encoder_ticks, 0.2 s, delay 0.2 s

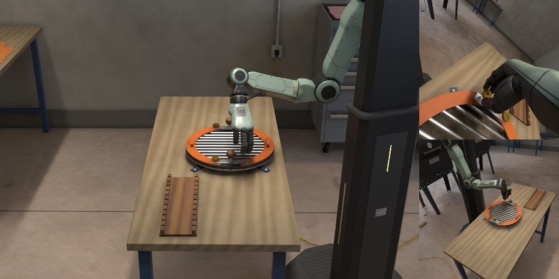R joints -75 12 93 38 -102 -81, 71 456 107, 0 0 -100, -97 25 0, 20, tips 19 35 148, 31 73 150, 8 74 150, -13 52 68. Torso joints 803. Base. Camera -1755 1201 1140, 85 -28 -45, -32 -95 0
1190,2180,3107,2480,890,1126,20,19,35,148,31,73,150,8,74,150,-13,52,68,803,0,0,2048

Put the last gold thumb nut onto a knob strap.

1189,2174,3071,2475,924,1099,5,19,43,146,30,69,148,8,70,148,-13,52,68,803,0,0,2048
